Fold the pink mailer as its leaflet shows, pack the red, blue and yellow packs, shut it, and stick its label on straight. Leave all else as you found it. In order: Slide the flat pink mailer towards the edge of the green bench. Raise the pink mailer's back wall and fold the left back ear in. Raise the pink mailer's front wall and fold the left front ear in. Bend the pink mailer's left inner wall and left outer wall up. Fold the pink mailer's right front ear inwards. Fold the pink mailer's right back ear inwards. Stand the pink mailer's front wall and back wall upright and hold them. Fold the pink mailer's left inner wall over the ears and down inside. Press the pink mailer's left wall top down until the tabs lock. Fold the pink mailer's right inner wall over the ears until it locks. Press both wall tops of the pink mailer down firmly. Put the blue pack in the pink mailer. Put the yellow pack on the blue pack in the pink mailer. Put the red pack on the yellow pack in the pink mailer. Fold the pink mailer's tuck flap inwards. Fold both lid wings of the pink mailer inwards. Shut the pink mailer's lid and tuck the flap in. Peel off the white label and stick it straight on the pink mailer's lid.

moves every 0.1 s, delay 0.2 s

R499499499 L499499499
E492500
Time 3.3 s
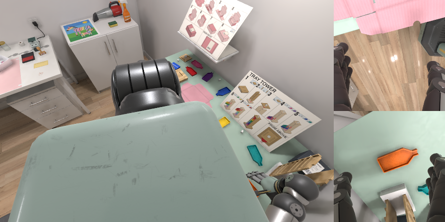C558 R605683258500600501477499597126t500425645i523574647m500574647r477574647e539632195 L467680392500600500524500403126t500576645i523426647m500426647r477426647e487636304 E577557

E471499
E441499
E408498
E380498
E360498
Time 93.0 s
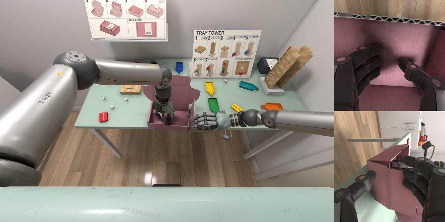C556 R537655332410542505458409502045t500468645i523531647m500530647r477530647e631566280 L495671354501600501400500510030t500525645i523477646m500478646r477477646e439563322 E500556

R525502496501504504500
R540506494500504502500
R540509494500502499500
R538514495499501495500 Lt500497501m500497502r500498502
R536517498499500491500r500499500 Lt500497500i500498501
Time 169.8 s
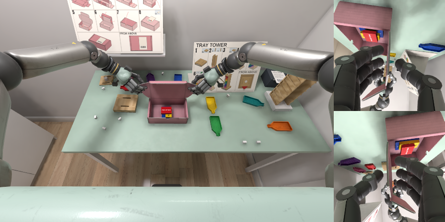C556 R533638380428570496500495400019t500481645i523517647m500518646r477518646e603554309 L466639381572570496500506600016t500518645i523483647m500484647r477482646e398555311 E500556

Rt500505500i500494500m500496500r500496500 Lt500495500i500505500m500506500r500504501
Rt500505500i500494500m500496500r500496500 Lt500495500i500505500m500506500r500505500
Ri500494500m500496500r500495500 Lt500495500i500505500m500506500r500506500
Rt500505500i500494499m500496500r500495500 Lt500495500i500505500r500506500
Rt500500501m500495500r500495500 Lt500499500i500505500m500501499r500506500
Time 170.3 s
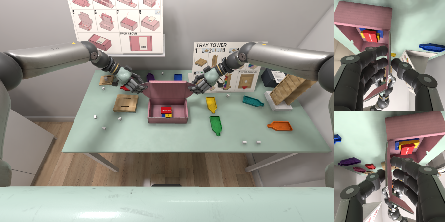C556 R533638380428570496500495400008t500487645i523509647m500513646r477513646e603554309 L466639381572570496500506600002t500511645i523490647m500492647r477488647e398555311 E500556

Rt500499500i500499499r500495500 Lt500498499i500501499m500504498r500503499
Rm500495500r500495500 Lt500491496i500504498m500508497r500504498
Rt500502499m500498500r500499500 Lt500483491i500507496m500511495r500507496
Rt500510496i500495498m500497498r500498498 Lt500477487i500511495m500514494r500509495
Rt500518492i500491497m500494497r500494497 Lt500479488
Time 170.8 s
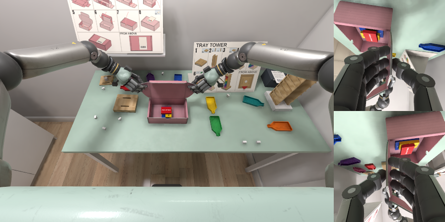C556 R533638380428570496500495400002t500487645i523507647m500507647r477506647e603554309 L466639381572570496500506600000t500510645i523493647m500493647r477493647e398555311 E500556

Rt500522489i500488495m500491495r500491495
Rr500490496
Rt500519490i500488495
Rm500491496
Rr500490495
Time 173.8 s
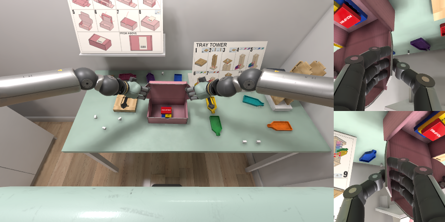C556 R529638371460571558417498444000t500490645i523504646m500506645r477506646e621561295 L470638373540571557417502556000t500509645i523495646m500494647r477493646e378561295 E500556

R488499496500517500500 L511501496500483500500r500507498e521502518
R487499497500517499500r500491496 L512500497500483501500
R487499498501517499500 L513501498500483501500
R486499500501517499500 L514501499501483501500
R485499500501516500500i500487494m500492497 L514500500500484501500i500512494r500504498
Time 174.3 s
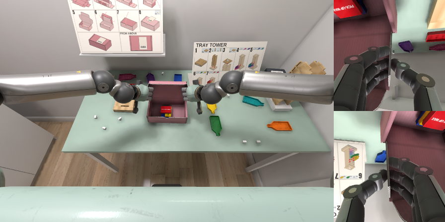C556 R525638370482571568403499475000t500490645i523506647m500506645r477504645e610563304 L474638371519571568403501526000t500509645i523493647m500494647r477495646e389563304 E500556

R488499500500510500500 L511500501500490501500
Ri500485493m500493497r500495498 Li500515493r500501499
R496498498500499499500 L504500498
hold
R497499498500497499500t500516492i500488494m500495497r500497498 L503501498499503500500t500484492i500512495m500510496r500501500
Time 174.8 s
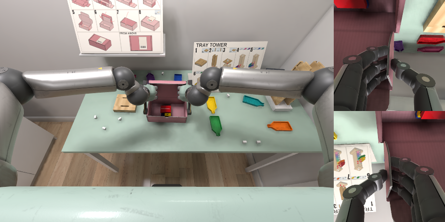C556 R522638371493571570400499491000t500490645i523508647m500505646r477503645e601565309 L476638372507571571400500509000t500509645i523491647m500494647r477496645e398566309 E500556

R501500498499492500500t500505498i500496498m500498499r500499499 L499501497499509500500t500494498i500504499m500503499r500501500
R506500497499485500500t500499500i500501500m500501500r500501500 L494501496500515500500t500501500i500499500m500499500r500499500
R508499497500481500500 L492501497500519500500
R508499499500481500500t500499500i500501500m500501500r500501500 L492500498500520500500t500501500i500499500m500499500r500499500
R509499501500481500500i500501500m500501500r500501500 L492499501500519500500i500498500r500499500e479491484
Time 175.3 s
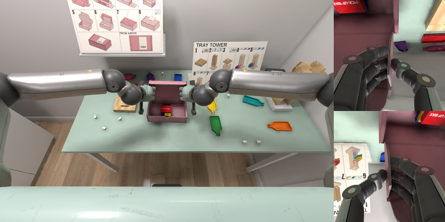C556 R524638370481571568404500473001t500488645i523509648m500506646r477504645e611563303 L474638371519571568403501526001t500511645i523490647m500493648r477495645e388564303 E500556

R510497499500483501500t500498500i500503500m500503500r500503500e521492482 L491497500500517500500t500502500i500497500m500497500r500497500
R515485487500490501500t500494499i500508499m500508500r500509500e523487480 L485485488500511499500t500507499i500494499m500492499r500492500
R520472477498496501500t500489499i500510499m500511500r500513501e524483477 L480472477498504498500t500511499i500491500m500488499r500488501
R518475479488500505500t500487499i500512499m500513500r500516501e517482484 L481475479488499495500t500514499i500489500m500487499r500485501
R516485489478503510500t500487500i500512500m500514501r500515501e507484493 L483484489477497491500t500513500i500488500m500487500r500486501
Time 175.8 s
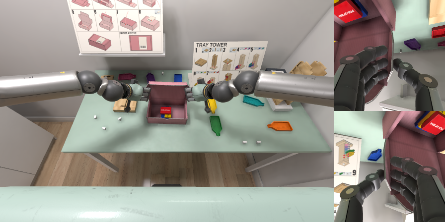C556 R529633366465571561412499452009t500484645i523513647m500511646r477509645e621559294 L469634368535571561412501548008t500515645i523486647m500489647r477491645e378560294 E500556

R517492497472504512500t500488500i500512500m500513501r500514501 L483491497472497488500t500512500i500488500m500487500r500487501
R518494499470504513500t500489500i500512500m500513500r500513500 L482493500471496487500t500511500i500488499m500488500r500487500
R519494498471504513500t500489500i500511500m500512500r500512500 L482494498471496488500t500511500i500489500m500488500r500488500
R518492497472504513500t500493500i500508500r500508500 L483491497471497488500t500507500
R515492498471503513500t500496500 L485491498471497488500
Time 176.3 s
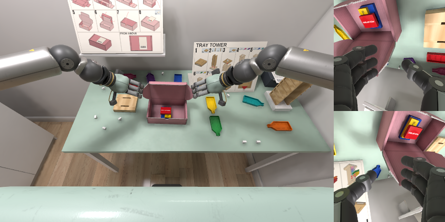C556 R540627361451583526415459467047t500466645i523531647m500531647r477531646e627552289 L459627363549583526415541533047t500533645i523468646m500469647r477469647e373552290 E500556

R512494501472504512500 L488493502472495488500t500502500
R506495505476511507500 L494494506476489493500
R502494509480518501500 L498494509480483499500
R496493513484522496500e485496516 L504493513483478504500
R492494516485524493500e480494519 L509494516485475507500
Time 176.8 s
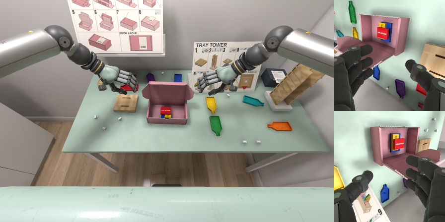C556 R545623363438579497421439507055t500463645i523536647m500536647r477535646e620552295 L454624364562579497421561493055t500537645i523464647m500464647r477465646e380552297 E500556

R488495520485526492500e476494523 L512495520486474509500
R487496522486526492500 L513496522486474509500e528493523
R487496523486527492500 L514496523485474508500
R487497522486526493500 L513497521485474508500
R486500519486525493500 L514500518486475508500
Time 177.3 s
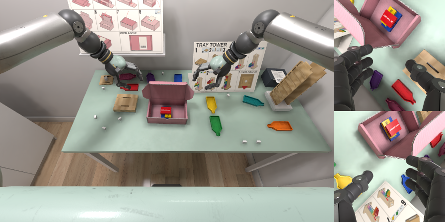C556 R540621373448586501428456554055t500463645i523536647m500536647r477536646e611549304 L459622375552586501428544446056t500537645i523464647m500464647r477465646e389550305 E500556

R484507515487522493500 L516507515488478507500e539496521
R480522510493514495500 L519523510493486504500e533503516
R478534505498505498500 L521534505
R487525501 L514525501
R495509499 L506509499
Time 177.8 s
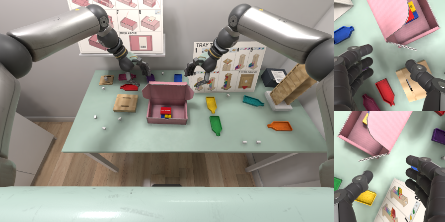C556 R530630382458591499450477583055t500463645i523536647m500536647r477536646e591552315 L468630384542591499450523417056t500537645i523464647m500464647r477464646e409550316 E500556

hold
hold
R500499498
hold
hold
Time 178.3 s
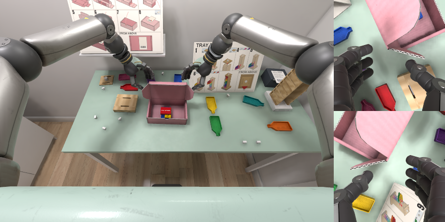C556 R529632383458591500450477583055t500463645i523536647m500536647r477536646e591553316 L470633384542591500450523417056t500537645i523464647m500464647r477464646e410552316 E500556

R500500499
hold
hold
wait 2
R498499493502500500500 L503499494500501500500
R496499487 L507499489500503500500
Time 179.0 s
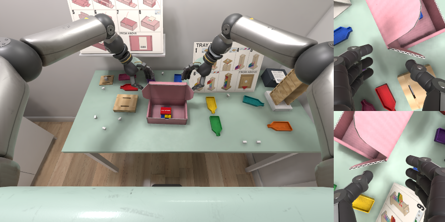C556 R529632383458591500449477583055t500463645i523536647m500536647r477536646e590553315 L470633384542591500450523417056t500537645i523464647m500464647r477464646e410552316 E500556

R495499486501502501500 L509499487
R493499489499505501500 L510499489
R489500492 L511499491500501500500
R485500494 L513499493501502500500
R483499496501496500500 L514499494502505500500
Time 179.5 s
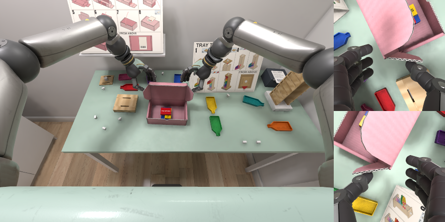C556 R527632378457590502453475585056t500462645i523536647m500536647r477536646e596555313 L473633380542591499447523418056t500537645i523464647m500464647r477464646e408553316 E500556

R484499495504491500500 L514499494503508499500
R488501489505489500500t500501500 L511501488505510499500
R493504482505489499500 L506504481506511500500
R495507480504490499500t500502500 L502507479504510500500
R496509480503492499500 L501509480502508501500
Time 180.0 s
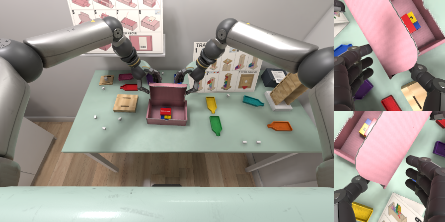C556 R519633375457590501445473579057t500461645i523536647m500536647r477536646e594556314 L480633376542591498439527426057t500539645i523464647m500464647r477464646e409553316 E500556

R497511483501495499500 L501511483501505502500
R498513484500496499500e500503501 L501513484500503502500t500498500
R498514486499498498500 L500515485499502502500e501504500
R499514487499499498500t500503500 L500516485498501502500i500503499
R500515488499500499500 L498516487
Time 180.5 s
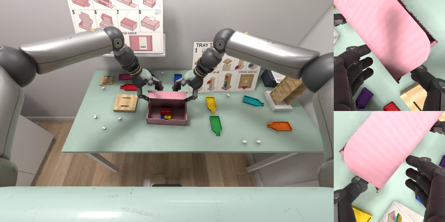C556 R518638366460592499434471569057t500461645i523536647m500536647r477536646e597557312 L481638367540592497429529436057t500539645i523462647m500464647r477464646e405555314 E500556

R503516490499501500500 L496517489499499501500i500504500
R505516491499502500500 L494518491499498501500
R505515493499502500500 L494517493499498500500t500498501i500505500
R502510495 L496511496t500497501i500506500
R501503498 L498504498i500507500
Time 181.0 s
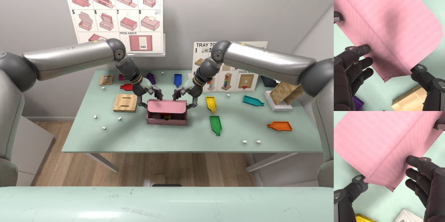C556 R519648360462592497434475571056t500462645i523536647m500536647r477536646e599562311 L479648361538592495429526435057t500538645i523461647m500464647r477464646e402560313 E500556

Lt500497500i500507500
Li500508500
hold
Lt500497499i500509499
Li500509499
R499498499 Li500510499
Lt500497499
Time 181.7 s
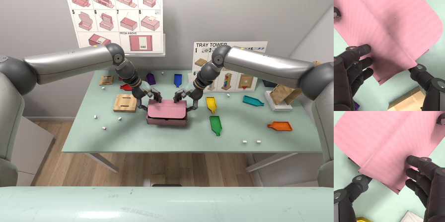C556 R520649359462592497434475571055t500463645i523536647m500536647r477536646e599563311 L478649361539592495429526434056t500538645i523462647m500464647r477464646e402560312 E500556

Li500510499
Li500510499
Li500510499
R501501499501503502500 L496494501499498501500i500511499
R502505498504507505500 L490481505498496502500
R504508496506509507500 L490473499497491502500
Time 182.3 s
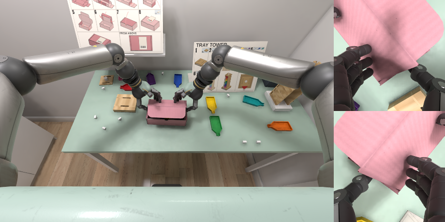C556 R520649359461592498435474571055t500463645i523536647m500536647r477536646e600563310 L478649361539592495429526434056t500538645i523463647m500464647r477464646e402560312 E500556

R505509495506510508500 L495474484496485503500t500499500i500498500
R505510495506511508500 L500479472494481503500t500501500i500493500e485493493
R505511494506511508500t500500501i500497500 L503481469493478503500t500502500i500492500
R504510495505508506500t500499501i500495500 L511488475493478504500
L524498487493479504500
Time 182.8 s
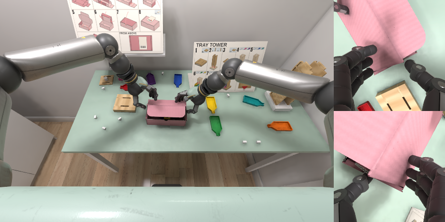C556 R521652359450585515453459578053t500465644i523539647m500536647r477536646e613571299 L476637354536593497448517417054t500536645i523468646m500464647r477464646e394555309 E500556

Rt500493502i500494500 L533505497493479503500
Rt500492502 L535508501493479503500i500499501
Rt500491502i500493499 L527510502495484502500
Rt500490502i500493499 L513513504498492501500
Rt500489502i500493499 L502514505502497500500
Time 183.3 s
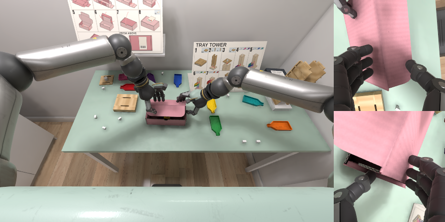C556 R522652359447583519458455579051t500468644i523538647m500536647r477536646e615572298 L488637350532595498480505402055t500537644i523464646m500464647r477464646e404558314 E500556

Rt500488502 L498515505506499499500
Rt500487502i500494499 L498515506508498499500
Rt500487502 L498514508508497499500t500499501
Rt500486502i500498500 L498510507507498499500i500501500m500501500e495505497
Rt500485502i500501500 L498506504504499499500t500495500i500503500m500502500r500502500e496501498
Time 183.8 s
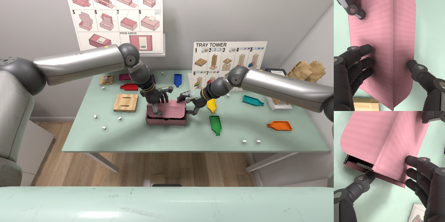C556 R522652360448583519458455579052t500467644i523533646m500536647r477536646e615572299 L492645353531595507490511401058t500539645i523464647m500464647r477463646e405564314 E500556

Rt500484502i500504501 Lt500493499m500503499r500502500
Rt500484502 Lm500503500r500502500
Rt500483502i500503501 L499500501
Rt500482502i500502500 Lt500496499m500500501
Lt500498500i500500499m500499500r500501500
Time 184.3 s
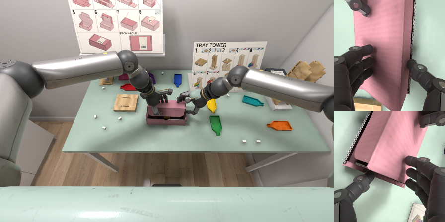C556 R522652360448583519458455579053t500466644i523534646m500536647r477536646e615572299 L492647355532594512492516402055t500539645i523466647m500466646r477464646e404564314 E500556

Rt500482501 Lt500499500i500499500
Rt500482501 L498503499502499500500m500499500
Rt500481501 L496507496505498499500t500499500m500499500r500500501
L495509494507498499500i500499500m500499500
Rt500481501 L495510494508497499500t500499500r500501500
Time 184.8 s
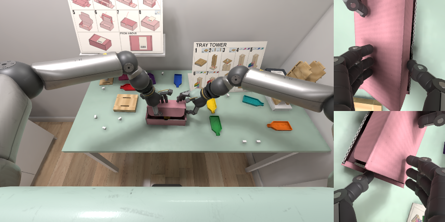C556 R522652360447583519458455579054t500464645i523536647m500536647r477536646e614572299 L491648354533593516493519402055t500539645i523466647m500466647r477463646e402565313 E500556

L496511494508497499500
L497512495509497499500t500498500r500504499
Rt500481500 L497510496507498499500t500496500i500502500m500501500r500508499
Lt500495500m500502500
Lt500494500r500507500
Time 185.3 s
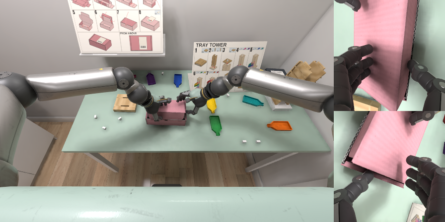C556 R522652360447583520458455579055t500464645i523536647m500536647r477536646e615572299 L490652352533589531498534406057t500539645i523465647m500465647r477459647e397570309 E500556

hold
Rt500482501
Rt500483501
R507503494 L498501502t500498500r500503500
R516489492501498498500 L498500507t500501500m500500499r500501500
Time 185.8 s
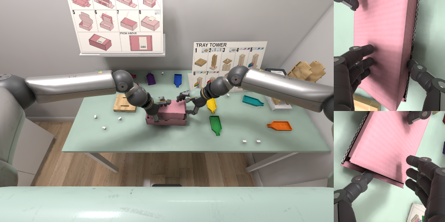C556 R522652360447583520459455579055t500463644i523536647m500536647r477536646e614572299 L490652352533589532498535406054t500538645i523467647m500466647r477459647e397570309 E500556

R520478493503495496500t500492501 L498500505496500501500i500499500m500499500r500499500
R521476492504492493500t500508500e510478496 L498500496492502504500t500501500r500499500
R520481490505489490500t500513500 L498500490489503506500t500501500i500498500m500498500r500499500
R522481491505488489500 L497500487488503507500t500502500i500497500m500499500r500499500
R523483490504488489500t500508499 L497501487488503506500t500506500i500493500m500496500r500497500
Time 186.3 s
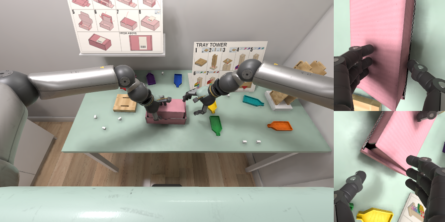C556 R532643356454587519445456571064t500455646i523536647m500536647r477536646e620563294 L490652351529593523495526404059t500540645i523466647m500463647r477455647e401568311 E500556

R523483490504489489500 L498501488488504506500t500509500i500488500m500490500r500493500
R522482489505489489500 L498504490488503508500t500509500i500488500m500488500r500492500
R523481489505488489500 L499509493488502510500m500490500r500494501
R517487492503491492500 L500512496488502511500m500494500r500497501e539497513
R508494497 L500512498489502511500m500501500r500499501e541493512
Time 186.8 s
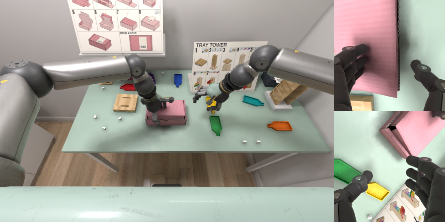C556 R544635351467593518425463555057t500462645i523536647m500536647r477536646e624556292 L489653347519598505489507401078t500547645i523455647m500452647r477445646e409565315 E500556

L500497499492501508500r500501500e530479509
L498477498r500502501e515463507
L498471500m500502500r500504500e504466503
L498483498r500504500e501484501
Lr500504500e502497501
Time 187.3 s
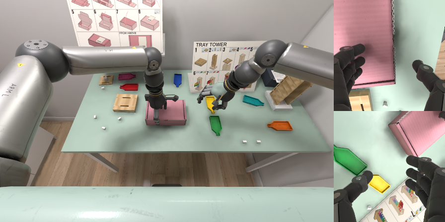C556 R547633349471594518421466551056t500462645i523536647m500536647r477536646e625554290 L489649346506600492487493401081t500549645i523452647m500451647r477444647e423555320 E500556

R499500499 Lr500504500
hold
L499500499t500502500i500496500m500499500r500499500
Lt500509502i500486499m500492502r500483499
Lt500518501i500465495m500483501r500467495
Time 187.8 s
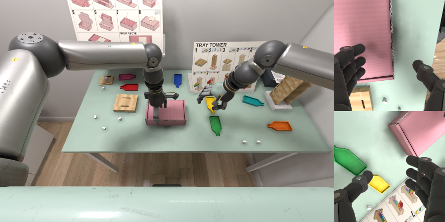C556 R547633350471594518421466551056t500462645i523536647m500536647r477536646e625554290 L489648346506599491487492401081t500550645i523452647m500452647r477450647e424551320 E500556

Lt500521500i500453486m500479500r500459488
Lt500520498i500465488m500482498r500465485
Lt500511498i500482490r500477486
Li500491492m500495499r500488491
Li500496496
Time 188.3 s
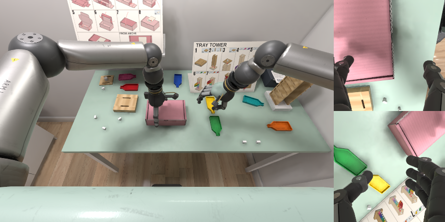C556 R547633350471594518421466551056t500462645i523536647m500536647r477536646e625554290 L489648346506599491487492401126t500574646i523404635m500428647r477403634e424551320 E500556

Li500491492
Lt500502500 B500500497
B502499490
Li500496496 B505497479
B508495469
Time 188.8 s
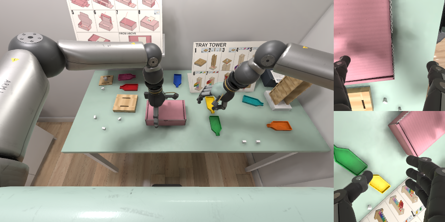C556 R547633350471594518421466551056t500462645i523536647m500536647r477536646e625554291 L489648346506599491487492401126t500576645i523400631m500426646r477398629e423551320 E500556

B511494459
Li500498498 B513493451
B515491442
B516490436
B517490430
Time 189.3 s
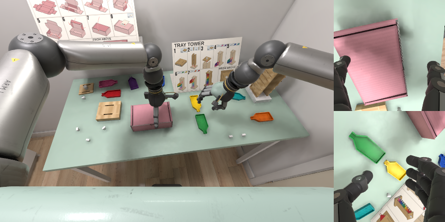C556 R548633350471594518421466551056t500462645i523536647m500536647r477536646e625554290 L489648346506599491487492401126t500576645i523400632m500426646r477398629e424551320 E500556

B518489425
B519488421
B519487420
B519488421
L499499498500500500500 B519488420
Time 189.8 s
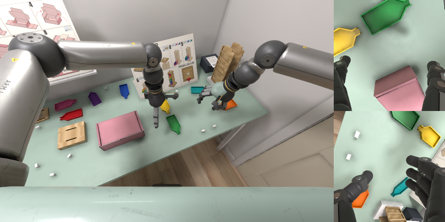C556 R548633349471594518421466551056t500462645i523536647m500536647r477536646e623554293 L489648346506599491487492401126t500576645i523400632m500426646r477398629e420551317 E500556

B518489424
B518489427
B517490433
B515491438
B513492447
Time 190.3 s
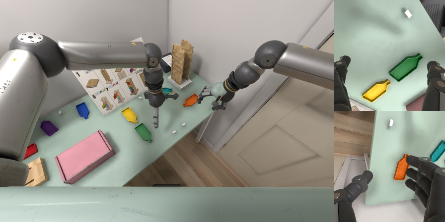C556 R547633349471594518421466550056t500462645i523536647m500536647r477536646e623554292 L489648345506599491487492401126t500576645i523400632m500426646r477398629e420551317 E500556

B511493455
B509495464
B507496474
B504498484
hold
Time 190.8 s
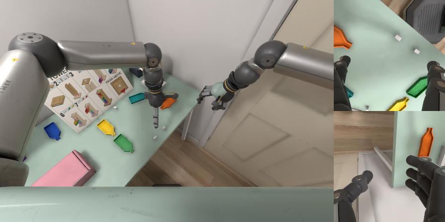C556 R547633349471594518421465551056t500462645i523536647m500536647r477536646e624554291 L489648345505599491487492401126t500576645i523400632m500426646r477398629e422551319 E500556

hold
L497498500501500500500t500499500m500501500 B500500500
L490495508506501498500t500496500m500504500
L481491517511502497500t500492500m500508500
L475489521514502496500t500490500m500510500
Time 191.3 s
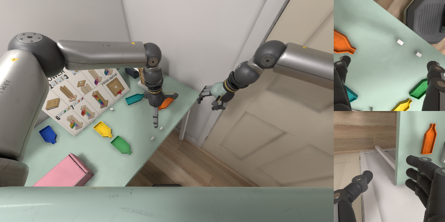C556 R547633350471594518421466550056t500462645i523536647m500536647r477536646e625554290 L487647347506600495486495401126t500575645i523401632m500427647r477398629e421551320 E500556

L475489521514502496500t500489500m500511500
L475489521514502496500t500491499m500511500
L476489521514502496500t500492499m500511500
L477490521513502497500t500494499m500511500
L476490521514502497500t500494500m500511500e472496485
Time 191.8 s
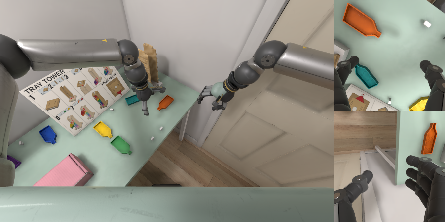C556 R547633350471594518421466550056t500462645i523536647m500536647r477536646e625554290 L475641360514597520483522404100t500561645i523401632m500444647r477398629e403548313 E500556

L476491522514502496500t500493500m500511500
L476492521514502496500t500492500m500512500
L476493522514503496500t500491500m500512500
L475495522514503496500t500491500m500512500
L476496522514502496500t500491500m500512500
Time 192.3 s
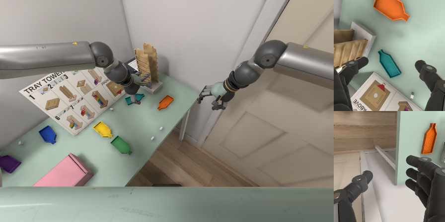C556 R547633350471594518421466551056t500462645i523536647m500536647r477536646e625554290 L463637371520589541481544412077t500553645i523400632m500458647r477398629e391547306 E500556

L477497523514502496500t500491500m500512500
L478498523514502496500t500491500m500505500e482508484
L477500523514502496500t500491500m500505500
L478500524514502496500t500490500
L478501524514502496500t500489500
